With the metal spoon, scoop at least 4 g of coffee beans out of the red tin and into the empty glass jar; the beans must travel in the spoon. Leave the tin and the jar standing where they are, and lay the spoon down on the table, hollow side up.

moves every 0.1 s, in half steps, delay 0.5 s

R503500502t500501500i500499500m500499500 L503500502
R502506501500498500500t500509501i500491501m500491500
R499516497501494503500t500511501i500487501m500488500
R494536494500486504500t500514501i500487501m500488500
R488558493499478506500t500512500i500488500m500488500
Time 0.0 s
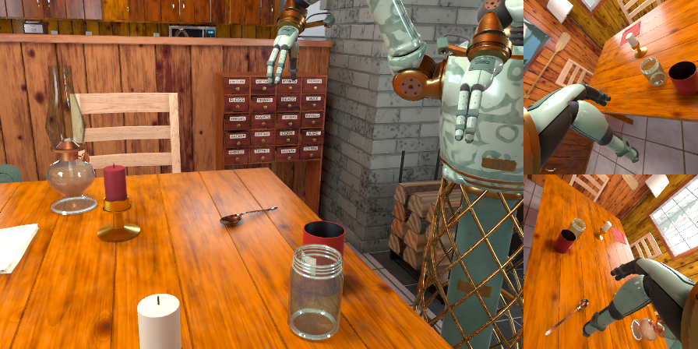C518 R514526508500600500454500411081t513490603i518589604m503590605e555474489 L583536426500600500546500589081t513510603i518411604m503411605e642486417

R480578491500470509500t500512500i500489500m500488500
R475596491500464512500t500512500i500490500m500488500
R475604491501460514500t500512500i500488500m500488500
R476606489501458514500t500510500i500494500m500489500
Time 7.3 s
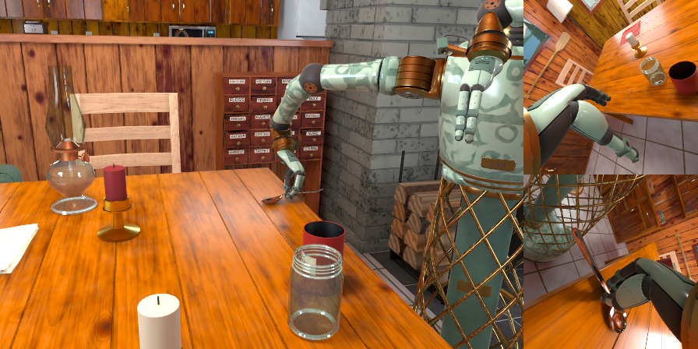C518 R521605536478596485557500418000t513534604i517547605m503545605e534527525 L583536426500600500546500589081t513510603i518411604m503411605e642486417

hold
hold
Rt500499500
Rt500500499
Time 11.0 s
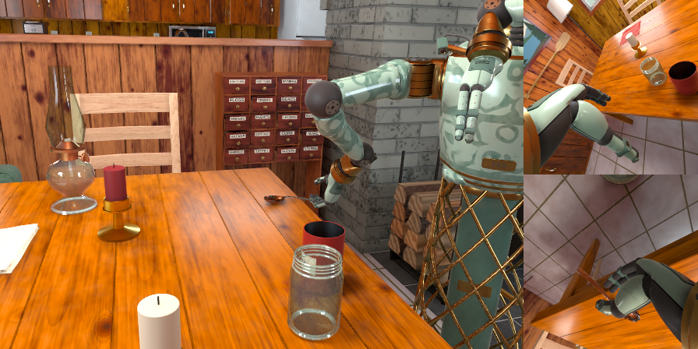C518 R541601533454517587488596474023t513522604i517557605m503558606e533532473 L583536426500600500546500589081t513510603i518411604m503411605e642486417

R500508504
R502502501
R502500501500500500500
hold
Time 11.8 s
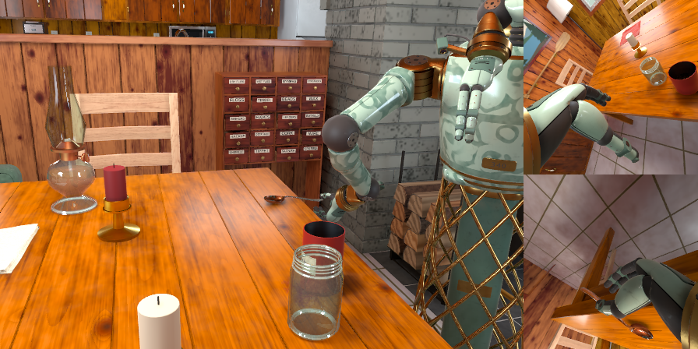C518 R544611535460500592478597490023t513522604i517557605m503558606e542548468 L583536426500600500546500589081t513510603i518411604m503411605e641486417

R492502527500494500500
R493502528500494500500
R493502526
R495502518500496500500
R499500511
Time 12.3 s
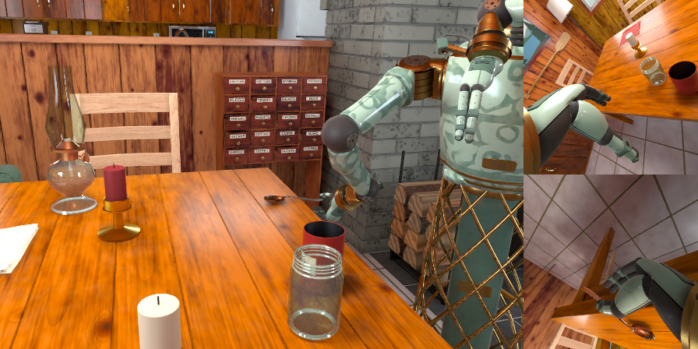C518 R543611537459500591478597490023t513522604i517557605m503558606e541549470 L583536426500600500546500589081t513510603i518411604m503411605e641486417

R502500505
R501500503
R502500501
hold
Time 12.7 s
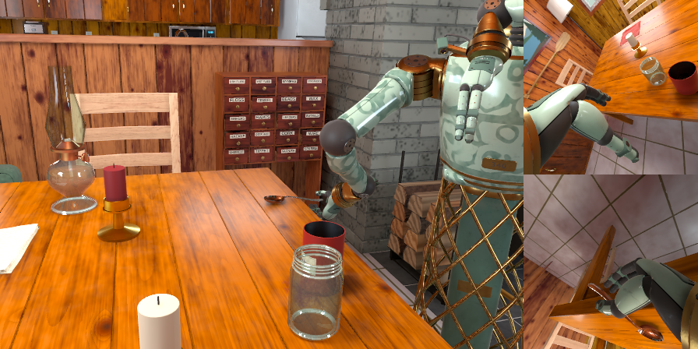C518 R541611542456500590479597489023t513522604i517557605m503558606e541551473 L583536427500600500546500589081t513510603i518411604m503411605e641486417

hold
hold
R502500501
hold
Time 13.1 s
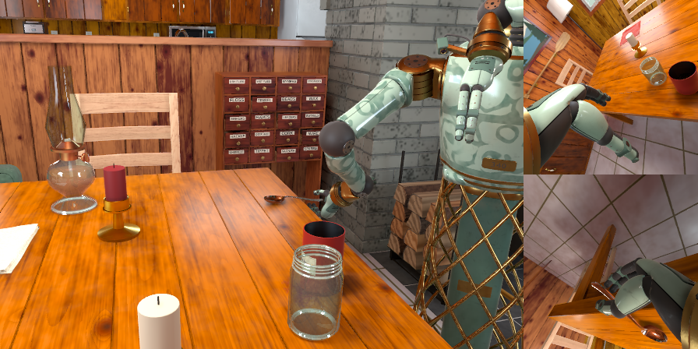C518 R540612544455500589479597489023t513522604i517557605m503558606e541552473 L583536426500600500546500589081t513510603i518411604m503411605e641486417

hold
Rt501506501i500494501m500494500
Rt502516498i500486496m500491500
Rt502518496i500486495m500491499
Rt503518495i500486494m500490498
Rt502515495i499487493
Rt503519492
Rt503522490i499487493m501495498
Rt503524486m501493497
R502500501t503525485m501491496
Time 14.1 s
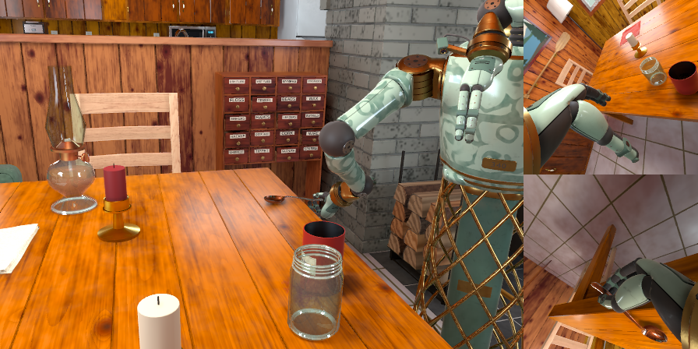C518 R540612544455500589479597489002t514534603i518546602m503550605e541552473 L583536426500600500546500589081t513510603i518411604m503411605e641486417

Ri494487492m501490494
Ri494490495m500489494
hold
Rm499498499
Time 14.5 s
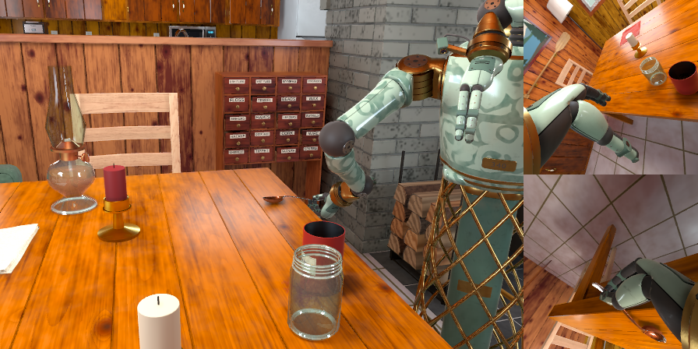C518 R540612544455500589479597489000t514536603i517545602m503546605e541552473 L583536426500600500546500589081t513510603i518411604m503411605e641486417

R503492502
R503484502m502497498
R503470499i496490495m502494496
R502456497500502500500m501491495
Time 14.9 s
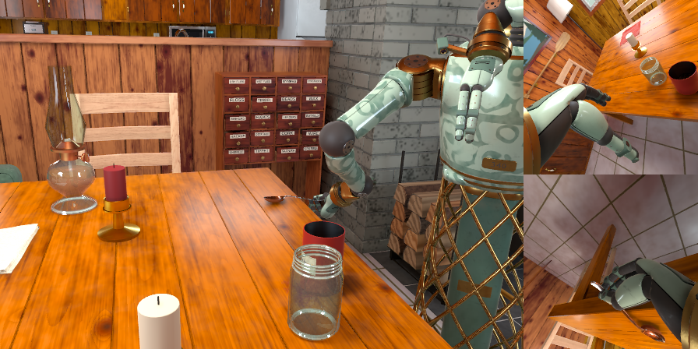C518 R540612544455500589479597489000t516536603i521544602m505545604e541552474 L583536426500600500546500589081t513510603i518411604m503411605e641486417

R497446489497506498500i495490495m501488494e473438494
R494438478491512495500
R492434461486522492500
R489432446481532489500
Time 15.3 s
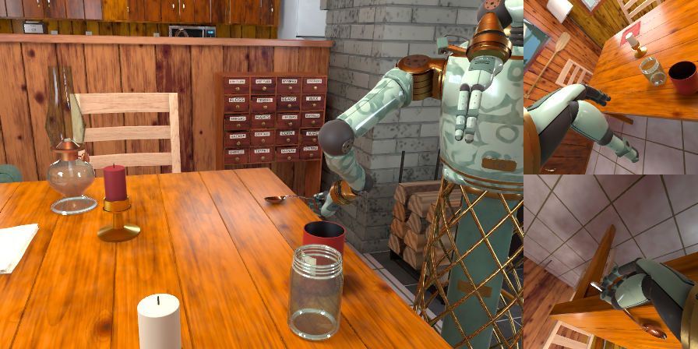C518 R540610544454500589479597489000t516536603i523545602m503547605e540551473 L583536426500600500546500589081t513510603i518411604m503411605e641486417

R486434435477540485500
R485436428475544484500
R483440424472544484500
R479446422468542484500e583458434
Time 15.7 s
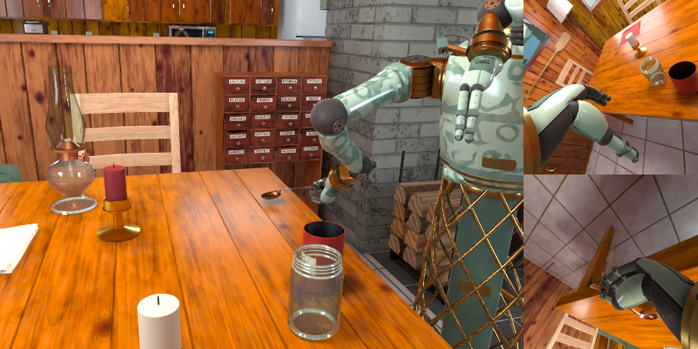C518 R539599541459505591481597486000t515537602i524544602m507549605e535537472 L583536427500600500546500589081t513510603i518411604m503411605e641486417

R478448421468542484500e559484455
R478446424470544483500
R477448426471546482500
R479452427471546482500
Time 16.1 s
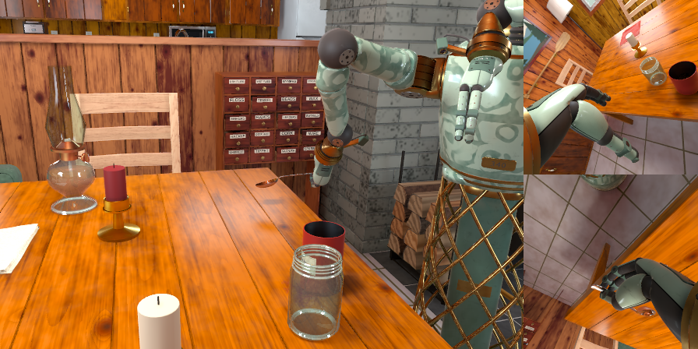C518 R537585528488524596486596475000t515537602i524544602m507549606e540504466 L583536426500600500546500589081t513510603i518411604m503411605e642486417

R483454428471546482500
R483456428471546482500
R483458428471546482500e469502531
R483462428470546481500e467506530
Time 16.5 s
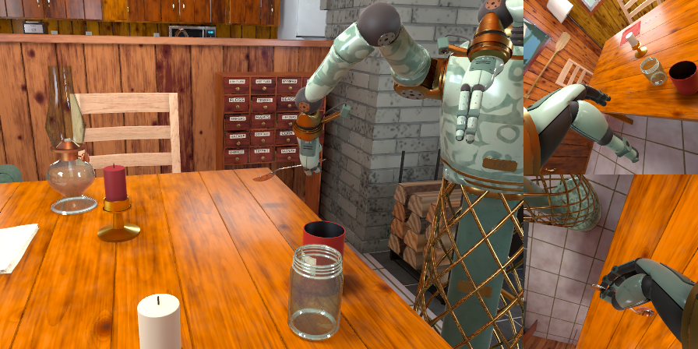C518 R533574510523546586486589456000t515537602i524544602m507549606e553496457 L583536426500600500546500589081t513510603i518411604m503411605e641486417

R483464428470546481500
R485466428470546481500
R485470428470546481500
R487470429470546481500
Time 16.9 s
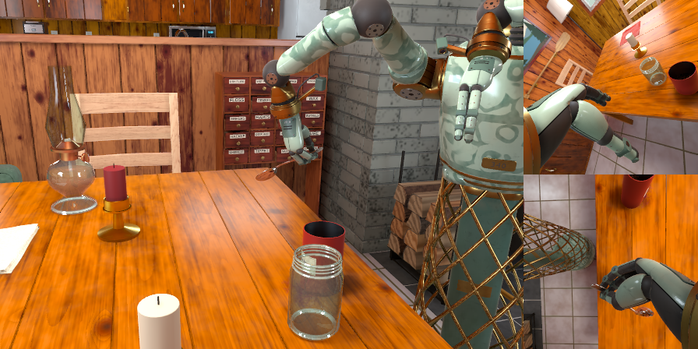C518 R529564493556557560481580443000t515537602i524544602m507549606e549493462 L583536427500600500546500589081t513510603i518411604m503411605e641486417

R487472429470546481500
R487474429470546481500e489506515
R487476429471546482500e493506508
R490480428471548482500e496502507
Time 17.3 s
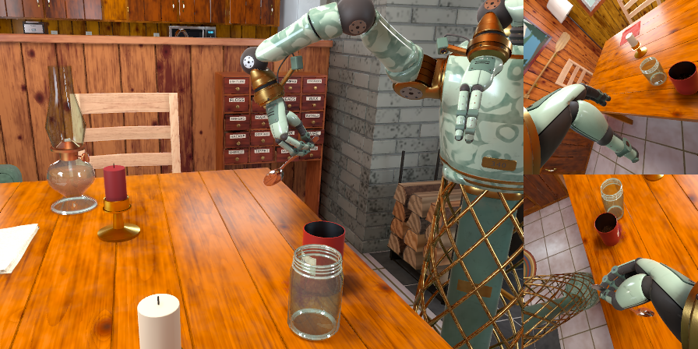C518 R526555475579557523470569434000t515537602i524544602m507549606e544492469 L583536426500600500546500589081t513510603i518411604m503411605e641486417

R490482428469548482500e499498506
R490482428469546482500e499498502
R490486428470546481500e501500498
R493490427471546482500e503502495
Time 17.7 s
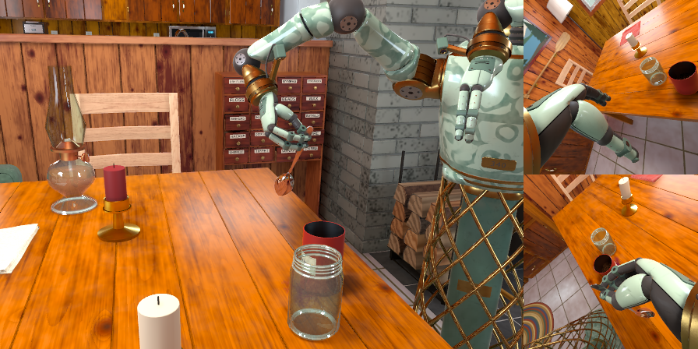C518 R522548458588545483457558431000t515537602i524544602m507549606e541492474 L583536427500600500546500589081t513510603i518411604m503411605e642486417

R493492434475542484500e502502492
R494494444478536486500e500504491
R499498461483526490500
R501498478490516494500
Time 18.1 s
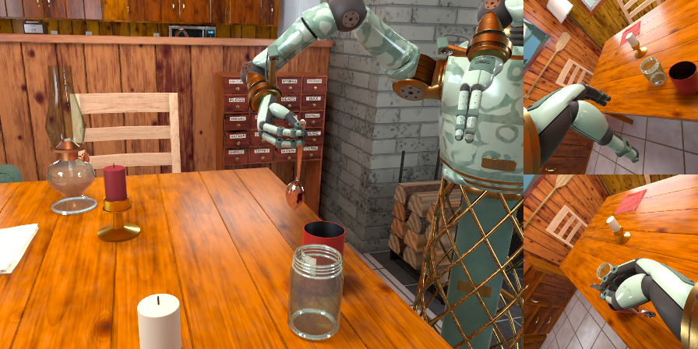C518 R518543439578521441439550438000t515537602i524544602m507548605e542490475 L583536426500600500546500589081t513510603i518411604m503411605e642486417

R501498489497508498500
hold
hold
R503500502500500500500
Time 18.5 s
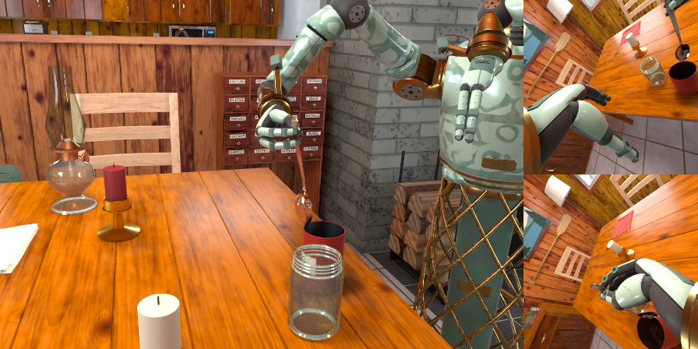C518 R516540425561501420429547447000t515537602i524544602m507548605e543490474 L583536426500600500546500589081t513510603i518411604m503411605e642486417

hold
Rt496499501i496494499m497493497
Rt496500501i496494500m497492497
Rt496502500
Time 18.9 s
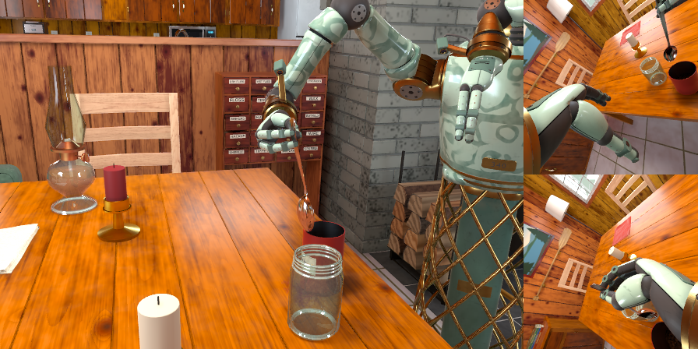C518 R515540422554496416427546450000t515537602i524544602m507548605e543490474 L583536426500600500546500589081t513510603i518411604m503411605e641486417

Rt497504499i496494499
Rt498507499
Rt499509498i498497500m499495497
hold
hold
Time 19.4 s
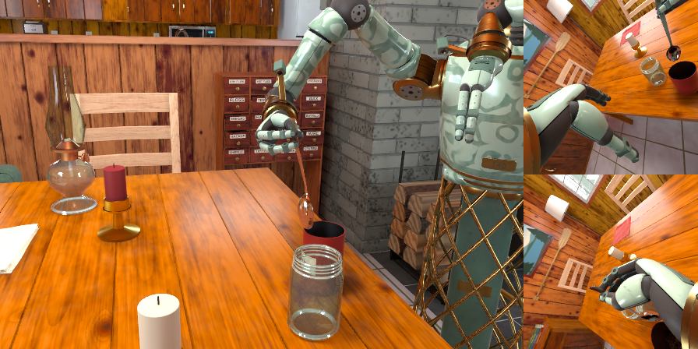C518 R515540422554496416427546450000t513533604i522542603m505546605e543490474 L583536426500600500546500589081t513510603i518411604m503411605e642486417

hold
hold
hold
Rt501506497i499507501m501496496
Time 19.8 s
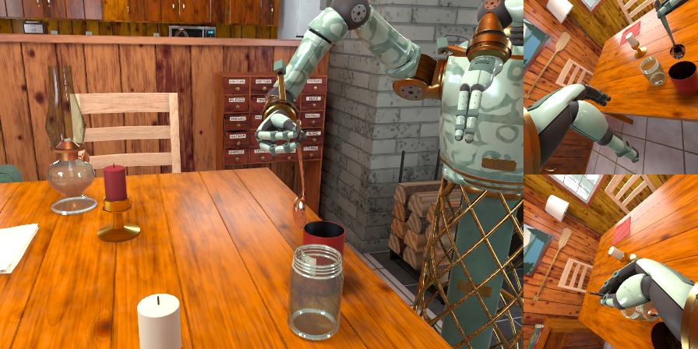C518 R515540422554496416427546450000t509531605i519540604m504544604e543490474 L583536426500600500546500589081t513510603i518411604m503411605e642486417

Rt502509495m502494495
Rt503509495i499507501m501492494
Rt504512493i498503500m500489492
Rt504514493i498498499m500488492
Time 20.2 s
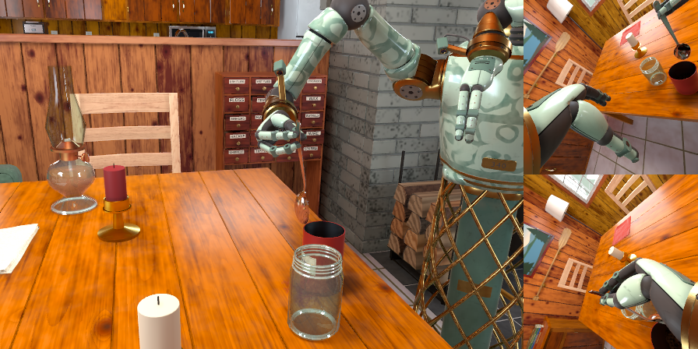C518 R515540422554496416427546450000t509532605i519540604m503544604e543490474 L583536426500600500546500589081t513510603i518411604m503411605e642486417

Rt503514493i499493497m500488492
hold
Ri501495499m500498500
Ri501493499
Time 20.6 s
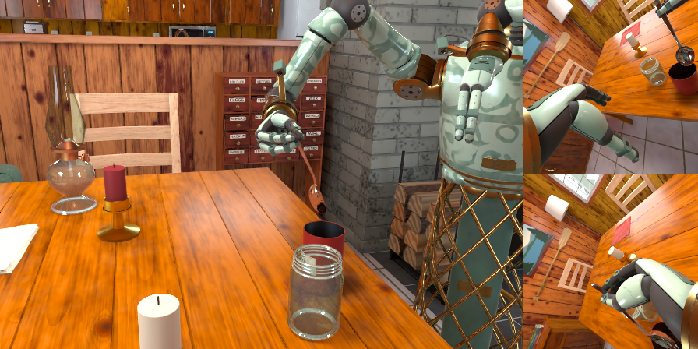C518 R515540422554496416427546450000t511534603i518547605m504544602e543490474 L583536426500600500546500589081t513510603i518411604m503411605e642486417

Rm500496500
Ri500490497m500491497
Ri499488495m500489494
Rm501487492
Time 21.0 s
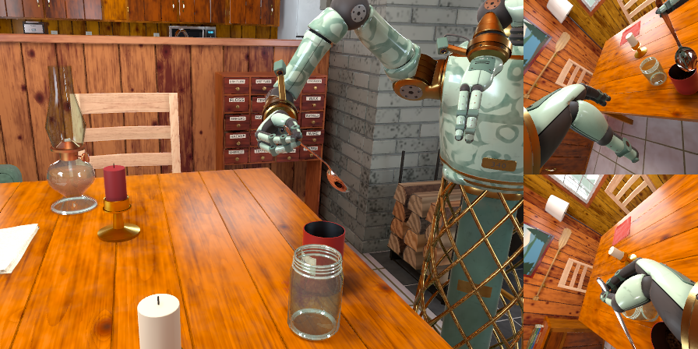C518 R515540422554496416427546450000t514535602i517547605m504542601e543490474 L583536426500600500546500589081t513510603i518411604m503411605e642486417

hold
R506498501
hold
hold
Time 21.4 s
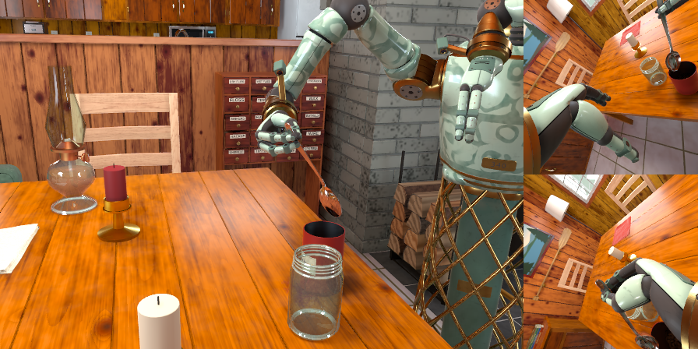C518 R515540422554496416427546450000t513536601i519545606m504545604e543490474 L583536426500600500546500589081t513510603i518411604m503411605e642486417

hold
R506498497500496504500
R509496491500488509500
R513496484498478515500
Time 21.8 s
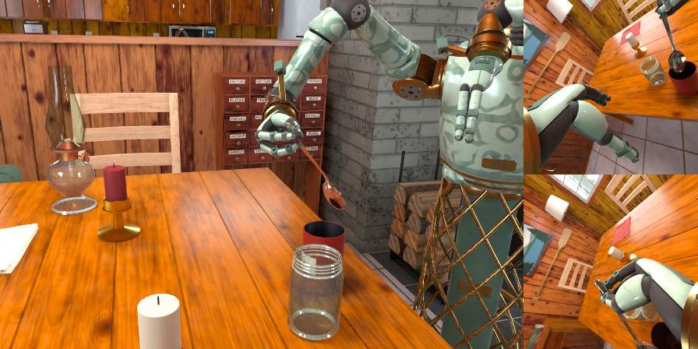C518 R515540422554496416427546450000t513534602i519544605m502542602e543490474 L583536426500600500546500589081t513510603i518411604m503411605e642486417

R519496478497470521500
R523498471496466528500
R525506471496464532500
R521524479494474527500
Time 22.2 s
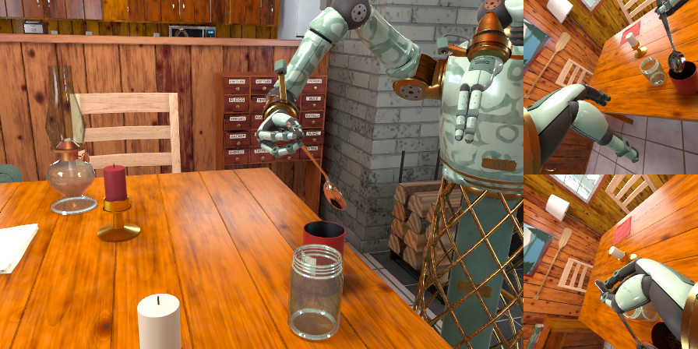C518 R516540421555496417427545449000t513534602i519543605m502541602e543490474 L583536426500600500546500589081t513510603i518411604m503411605e642486417

R514544492494488519500e487544482
R510558503492500514500e483550486
R506564510490508510500e480550496
R507554520485512510500e479544504
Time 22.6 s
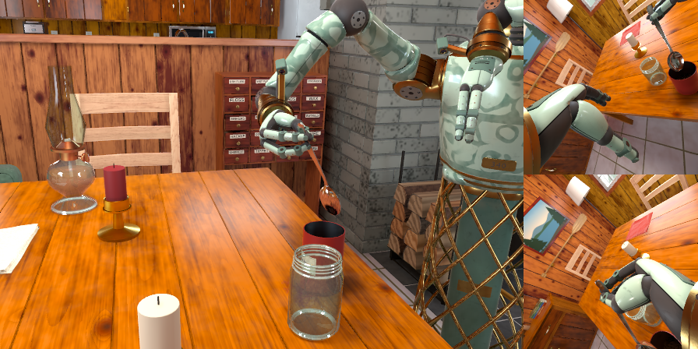C518 R519540417571505430433533434000t513534602i519543605m502541602e542493471 L583536426500600500546500589081t513510603i518411604m503411605e641486417

R511538525484514512500e484532507
R512526523485512510500
R510520519489510508500
R506518510496510503500
